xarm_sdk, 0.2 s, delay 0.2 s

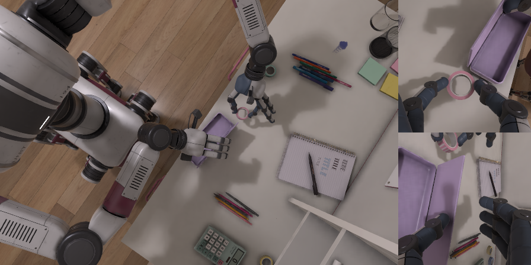R 563 196 123, 69 37 -62, 62 14 77, 43, tips 0 -32 145, 23 30 147, 0 30 147, -23 30 147. L 564 342 77, 24 -57 -79, -94 -34 -4, 37, tips 0 23 147, 23 -102 130, 0 -32 150, -23 -104 128. Camera 527 132 983, -5 7 -100, 83 56 0
right.set_servo_cartesian([563.1, 195.5, 122.6, 128.8, -7.6, 111.8])
right.set_gripper_position(292)
right.move_thumb(0.0, -31.5, 144.9)
right.move_index(23.0, 29.5, 146.7)
right.move_middle(0.0, 29.5, 146.7)
right.move_ring(-23.0, 29.6, 146.7)
left.set_servo_cartesian([563.8, 341.9, 76.6, -176.8, -38.0, -72.3])
left.set_gripper_position(249)
left.move_thumb(0.0, 22.6, 147.3)
left.move_index(23.0, -102.1, 129.7)
left.move_middle(0.0, -32.0, 150.1)
left.move_ring(-23.0, -103.5, 128.2)

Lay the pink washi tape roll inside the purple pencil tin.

right.set_servo_cartesian([582.2, 186.5, 123.4, 128.8, -7.6, 111.8])
right.set_gripper_position(295)
right.move_thumb(0.0, -32.0, 144.9)
right.move_index(23.0, 29.8, 146.8)
right.move_middle(0.0, 29.8, 146.8)
right.move_ring(-23.0, 29.8, 146.8)
left.set_servo_cartesian([534.2, 314.4, 74.4, -177.3, -38.2, -55.7])
left.set_gripper_position(150)
left.move_thumb(0.0, 18.4, 146.1)
left.move_index(23.0, -104.2, 127.6)
left.move_middle(0.0, -25.4, 149.3)
left.move_ring(-23.0, -104.1, 127.6)
